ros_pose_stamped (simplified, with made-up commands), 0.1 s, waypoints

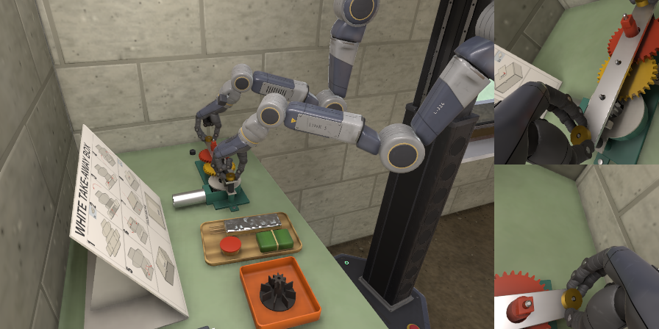R 466 -399 100, -1 1 -100, 73 -69 -1, 18, tips 11 30 124, 23 64 125, 6 63 125, -10 40 61, -21 40 55. L 498 -152 101, 0 0 -100, -72 69 0, 17, tips 20 -30 124, 24 -62 125, 6 -63 124, -10 -40 60, -21 -40 54. Base. Camera 821 572 601, -39 -77 -51, -89 45 1
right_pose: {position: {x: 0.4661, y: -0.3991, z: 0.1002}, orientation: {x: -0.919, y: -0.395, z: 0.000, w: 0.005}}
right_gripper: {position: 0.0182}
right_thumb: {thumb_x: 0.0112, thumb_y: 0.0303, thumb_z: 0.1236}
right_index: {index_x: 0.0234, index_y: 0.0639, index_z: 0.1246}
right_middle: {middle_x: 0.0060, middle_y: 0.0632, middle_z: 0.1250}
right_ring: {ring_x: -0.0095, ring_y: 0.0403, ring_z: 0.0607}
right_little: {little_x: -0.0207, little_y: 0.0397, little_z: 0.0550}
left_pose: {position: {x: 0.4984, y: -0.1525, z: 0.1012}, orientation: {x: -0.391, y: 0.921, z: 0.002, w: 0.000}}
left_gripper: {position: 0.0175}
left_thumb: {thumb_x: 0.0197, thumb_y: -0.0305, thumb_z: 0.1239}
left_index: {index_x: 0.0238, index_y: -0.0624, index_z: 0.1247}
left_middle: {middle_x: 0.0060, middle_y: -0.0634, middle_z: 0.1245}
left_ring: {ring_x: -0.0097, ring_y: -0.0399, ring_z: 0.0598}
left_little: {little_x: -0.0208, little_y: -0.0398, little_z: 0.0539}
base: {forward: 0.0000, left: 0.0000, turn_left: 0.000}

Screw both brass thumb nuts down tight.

right_pose: {position: {x: 0.4668, y: -0.3988, z: 0.1003}, orientation: {x: -0.960, y: -0.281, z: 0.000, w: 0.000}}
right_gripper: {position: 0.0043}
right_thumb: {thumb_x: 0.0188, thumb_y: 0.0470, thumb_z: 0.1185}
right_index: {index_x: 0.0221, index_y: 0.0564, index_z: 0.1225}
right_middle: {middle_x: 0.0056, middle_y: 0.0536, middle_z: 0.1211}
right_ring: {ring_x: -0.0096, ring_y: 0.0403, ring_z: 0.0583}
right_little: {little_x: -0.0208, little_y: 0.0400, little_z: 0.0536}
left_pose: {position: {x: 0.4996, y: -0.1519, z: 0.1022}, orientation: {x: -0.279, y: 0.960, z: -0.001, w: -0.001}}
left_gripper: {position: 0.0032}
left_thumb: {thumb_x: 0.0145, thumb_y: -0.0470, thumb_z: 0.1178}
left_index: {index_x: 0.0226, index_y: -0.0569, index_z: 0.1228}
left_middle: {middle_x: 0.0055, middle_y: -0.0567, middle_z: 0.1222}
left_ring: {ring_x: -0.0098, ring_y: -0.0399, ring_z: 0.0583}
left_little: {little_x: -0.0207, little_y: -0.0397, little_z: 0.0528}
base: {forward: -0.0002, left: -0.0003, turn_left: -0.001}
